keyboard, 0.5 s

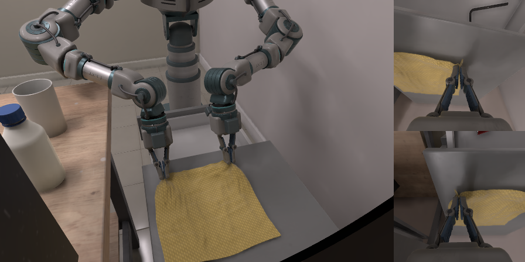R -105 500 471, 8 95 -30, 96 1 29, 2. L 76 501 523, 11 95 -28, 92 0 38, 2. Camera 1139, -2 61 79, 100 3 0

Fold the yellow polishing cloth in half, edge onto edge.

R> d10 r96 w48 k1 e1 x2 L> d9 r96 w46 k1 e4 x2
